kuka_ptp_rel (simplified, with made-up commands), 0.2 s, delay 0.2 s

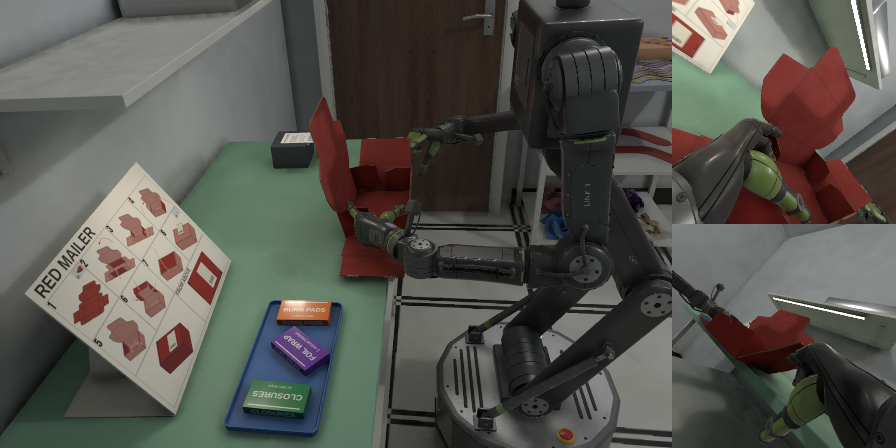R joints -27 24 19 96 128 -66 -106, 327 -264 844, 54 61 -58, 37 44 81, 71, tips 15 -12 123, 15 104 124, 6 44 74, -10 40 66, -22 39 60. L joints -8 17 -6 99 105 -44 -5, 413 81 895, 1 -100 -8, -100 -1 -5, 76, tips 16 16 121, 18 -106 124, 6 -44 74, -10 -41 66, -21 -39 59. Torso joints 462. Base. Camera 308 1133 1517, 16 -83 -53, -99 -13 -8

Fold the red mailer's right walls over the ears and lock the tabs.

R: PTP_REL {A1 0.35, A2 1.29, A3 -0.41, A4 1.14, A5 -0.34, A6 0.10, A7 1.66}
R: GRIP(71.5)
L: GRIP(76.4)
